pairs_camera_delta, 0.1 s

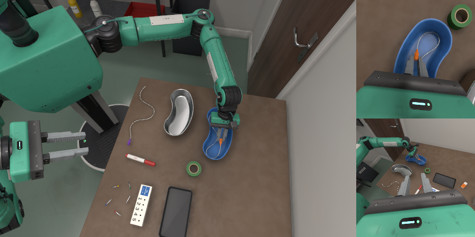R -224 58 434, 79 -5 61, 38 83 -42, 30. L 188 85 824, -2 81 59, -99 -9 9, 11. Camera 809, -2 -45 -89

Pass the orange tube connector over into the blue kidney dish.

R: position x=+0 y=+0 z=+0 | L: position x=+0 y=+0 z=+2 rotation rx=+0.4 ry=-0.4 rz=-0.1 grip=-3
